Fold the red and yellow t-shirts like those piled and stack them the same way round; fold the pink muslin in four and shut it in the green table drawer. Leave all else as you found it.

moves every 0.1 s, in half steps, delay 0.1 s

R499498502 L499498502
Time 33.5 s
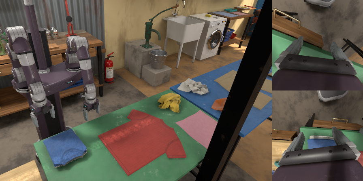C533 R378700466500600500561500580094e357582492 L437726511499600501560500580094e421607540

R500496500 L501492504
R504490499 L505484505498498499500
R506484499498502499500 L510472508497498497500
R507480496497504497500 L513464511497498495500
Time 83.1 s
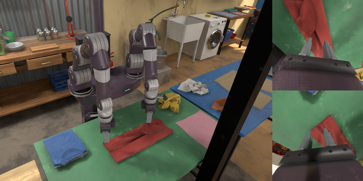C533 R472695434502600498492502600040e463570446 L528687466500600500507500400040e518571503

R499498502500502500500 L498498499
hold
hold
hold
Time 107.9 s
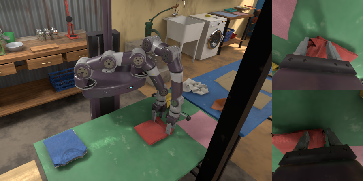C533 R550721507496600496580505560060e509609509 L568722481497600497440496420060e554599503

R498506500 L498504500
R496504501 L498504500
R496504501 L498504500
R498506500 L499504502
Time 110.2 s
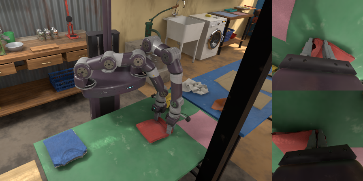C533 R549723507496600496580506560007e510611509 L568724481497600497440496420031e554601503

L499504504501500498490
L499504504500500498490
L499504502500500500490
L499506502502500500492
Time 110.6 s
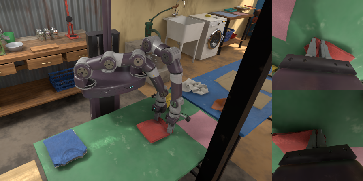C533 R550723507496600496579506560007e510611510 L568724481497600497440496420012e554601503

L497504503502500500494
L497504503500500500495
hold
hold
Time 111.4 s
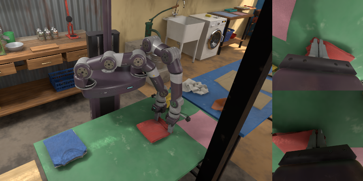C533 R550723507495600496579506560007e510611510 L568724481498600497440497420006e554601503

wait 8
R496498499 L497498503
R494490499 L494488501
R494480499 L494480499
R493474498 L491474498
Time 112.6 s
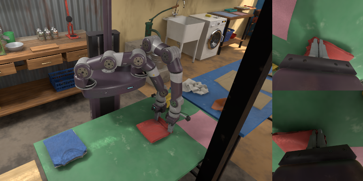C533 R549721507495600496579506560007e509610509 L568722481498600498440497420006e554600503

R493470498 L491472498
R493472498 L493472498
R495476497 L495476497
R496480499 L497480497
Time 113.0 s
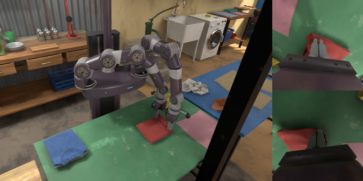C533 R548715506496600496579506560007e508604509 L567716480498600498440497420006e551595504

R496488499 L496488501
hold
L498498500
hold
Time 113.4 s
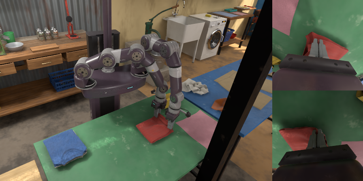C533 R548713506496600496579506560007e507602509 L567714480498600498440497420006e551593505

hold
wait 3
L500508502500498502500
L505518505501496504500
L507522504501496504500
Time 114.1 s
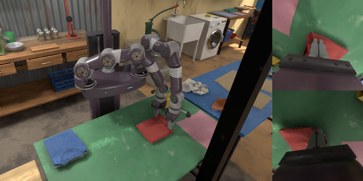C533 R548713506496600496579506560007e507602509 L567715480497600498441497419006e551594505

L505520505501496504500
L503512503500496502500
hold
hold
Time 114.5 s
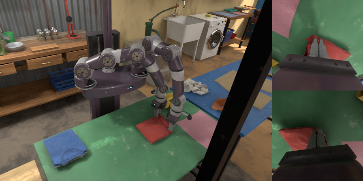C533 R548714506496600496579506560007e507602509 L569720481494600499443496418006e554598504

hold
hold
L501494506500496500540e494504518
Re496506499 L503490512499490502540e491508533
Re500502500 L504488516497488505540e492510537
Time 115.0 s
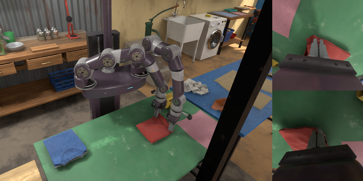C533 R548714506496600496579506560007e506603509 L569719481494600498445495417021e554598505

Re504500499 L505490513497490505516e493510532
L502496508e496508517
Re502502500 L501498504500498502500e499504506
hold
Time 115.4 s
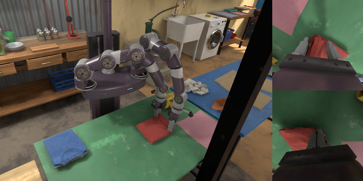C533 R548713506496600496579506560007e506603509 L570718484491600496451492413062e552600512

hold
hold
L498506500500500498504
Re502500500 L498516500e500518500
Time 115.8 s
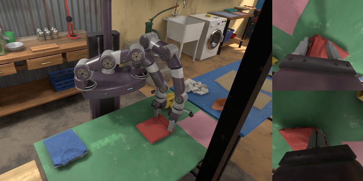C533 R548714506495600496579506560007e506603509 L570718484491599496451492413062e552600512

Re502500501 L499520502e499524502
L499518502e500522502
Re500502500 L499510502500500500500e500514502
hold
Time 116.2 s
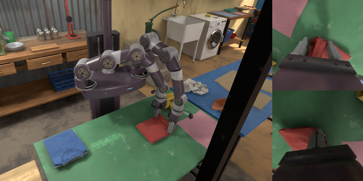C533 R548714506495600496579506560007e507603509 L571722484491600496451492413066e552604512

hold
hold
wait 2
L498500500
L498504500
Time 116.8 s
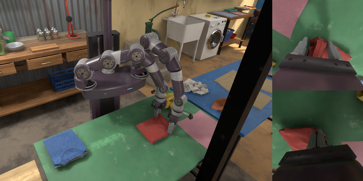C533 R548714506495600496579506560007e507603509 L571723484491600496451492413066e552605513

L498506500
L498504500
L496504501
L496506501
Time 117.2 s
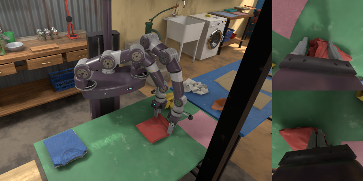C533 R548714506496600496579506560007e507603509 L571724484491600496451492413066e552606512

L496506501
hold
hold
hold
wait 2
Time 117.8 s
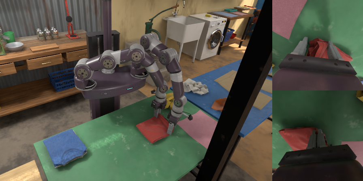C533 R548714506496600496579506560007e507603509 L570724484491600496451492413066e552606512

hold
L496506501500500500460
L496506501500500500460
L496504501502500500460
L497506503502500500490
L497506505502500500490
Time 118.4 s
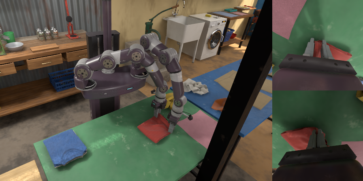C533 R548713506496600496579506560007e507603509 L570724484491600496451492413026e552606512

L497506505502500500490
L497506505502500500491
L497506505500500500492
L497506505500500500495
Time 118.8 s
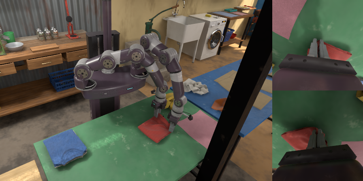C533 R548714506496600496579506560007e507603509 L570724484491600496451492413010e552606512

L497506505502500500495
hold
L497504503
hold
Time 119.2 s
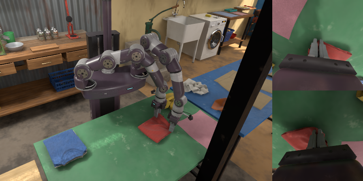C533 R548714506496600496579506560007e507603509 L571724484491599496451492413008e552606512

hold
L497506503
hold
hold
hold
L497504505
hold
L497506503
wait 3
R498498500501498498500 L497496503501502498500
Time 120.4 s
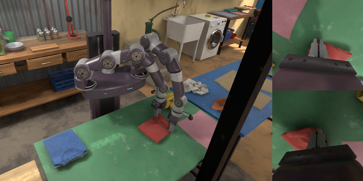C533 R548713506496600496579506560007e507603509 L571724484491599496451492413008e552606512

R498496500501496498500 L494488501501502496500
R496494501501494498500 L493476498502504493500
R494492499503494497500 L491462496504504491500
R494488499503494495500 L488456495504504491500
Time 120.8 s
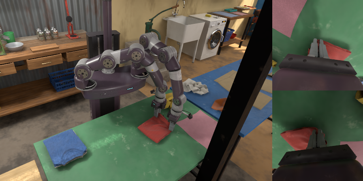C533 R548713506497600498577504563007e506602508 L570720484495600498449495414008e550604512

R493484498503492495500 L488454493502504493500
R491482496503494497500 L487454491503506495500e476470510
R491478496501496498500 L485452489503506495500e474474512
R486468493 L481450488501504498500
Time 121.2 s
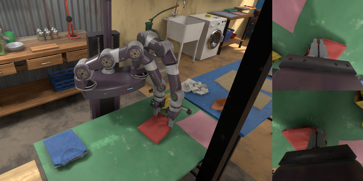C533 R546710505500600500575500567007e504598507 L568710482500600500446500416008e545596514

R481456488 L479450489500504500500
R476446485 L476448485500504502500
R475440483 L475446483500504502500
R478446485 L478454487500504500500
